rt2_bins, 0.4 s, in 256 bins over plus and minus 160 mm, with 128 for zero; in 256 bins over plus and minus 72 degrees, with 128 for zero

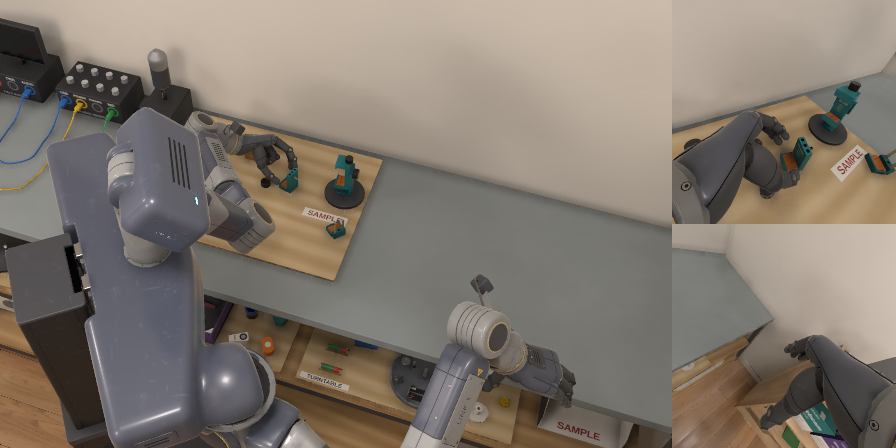R 543 -291 1129, 0 0 -100, 95 -33 0, 96, tips 15 -12 123, 21 106 124, 4 106 125, -13 107 122, -28 104 102. L 405 517 870, 38 -59 -71, -84 -54 0, 48, tips 15 -15 125, 24 -78 125, 6 -78 125, -10 -40 66, -22 -39 59. Base. Camera 15 -701 2255, 25 57 -78, 93 -37 3

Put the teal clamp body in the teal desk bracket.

0 128 128 128 128 128 128 0 128 128 128 128 128 128 128 128 128 128 128 128 128 128 128 134 117 117 128 128 128 128 128 128 128 128 128 128 128 128 128 128 128 128 128 128 128 128 128 128
